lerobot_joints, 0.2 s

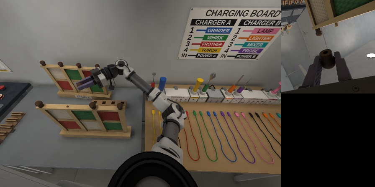R joints 17 62 -70 95 -41 72 -64, 559 396 1074, -72 69 -9, -70 -72 5, 26. Torso joints 665. Base. Head 14 48. Camera 246 19 1455, 65 16 -74, 24 -97 0
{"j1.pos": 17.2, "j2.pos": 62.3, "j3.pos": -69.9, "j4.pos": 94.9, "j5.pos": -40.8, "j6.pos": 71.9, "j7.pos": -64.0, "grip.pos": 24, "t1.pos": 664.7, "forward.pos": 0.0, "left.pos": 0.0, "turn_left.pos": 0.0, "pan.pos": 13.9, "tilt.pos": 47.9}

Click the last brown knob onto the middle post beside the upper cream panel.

{"j1.pos": 11.4, "j2.pos": 60.3, "j3.pos": -68.4, "j4.pos": 91.5, "j5.pos": -36.5, "j6.pos": 76.8, "j7.pos": -68.0, "grip.pos": 0, "t1.pos": 664.7, "forward.pos": -0.1, "left.pos": 0.2, "turn_left.pos": 0.0, "pan.pos": 14.0, "tilt.pos": 48.0}
